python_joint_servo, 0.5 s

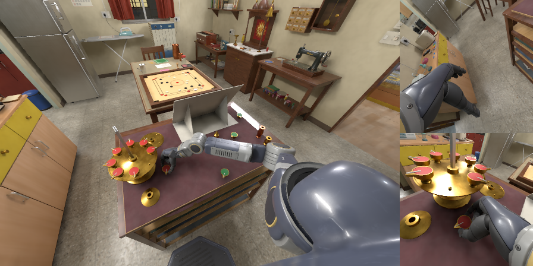R joints 47 58 -95 93 65 -42 29, 487 -28 860, -18 42 -89, 91 42 1, 21, tips 15 20 124, 15 70 125, 7 43 68, -10 40 61, -21 40 55. L joints 88 60 -52 84 63 -83 -18, 430 556 983, 0 0 -100, -100 -9 0, 96, tips 15 12 123, 21 -106 124, 4 -106 125, -13 -107 122, -28 -104 102. Torso joints 581. Base. Head -25 45. Camera 107 -33 1445, 64 -30 -71, -42 -91 0
right.servo_j([0.824, 1.007, -1.667, 1.623, 1.140, -0.736, 0.500])
right.gripper.move(0.021)
right.move_thumb(0.015, 0.020, 0.124)
right.move_index(0.015, 0.070, 0.125)
right.move_middle(0.007, 0.043, 0.068)
right.move_ring(-0.010, 0.040, 0.061)
right.move_little(-0.021, 0.040, 0.055)
left.servo_j([1.540, 1.043, -0.910, 1.458, 1.100, -1.445, -0.317])
left.gripper.move(0.096)
left.move_thumb(0.015, 0.012, 0.123)
left.move_index(0.021, -0.106, 0.124)
left.move_middle(0.004, -0.106, 0.125)
left.move_ring(-0.013, -0.107, 0.122)
left.move_little(-0.028, -0.104, 0.102)
torso.move(0.581)
base.move(0.000, 0.000, 0.000)
head.move(-0.435, 0.784)

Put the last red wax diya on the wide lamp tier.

right.servo_j([0.843, 1.086, -1.612, 1.742, 1.130, -0.827, 0.636])
right.gripper.move(0.007)
right.move_thumb(0.016, 0.034, 0.122)
right.move_index(0.017, 0.057, 0.122)
right.move_middle(0.007, 0.043, 0.064)
right.move_ring(-0.010, 0.041, 0.057)
right.move_little(-0.021, 0.041, 0.052)
left.servo_j([1.541, 1.041, -0.911, 1.458, 1.100, -1.444, -0.318])
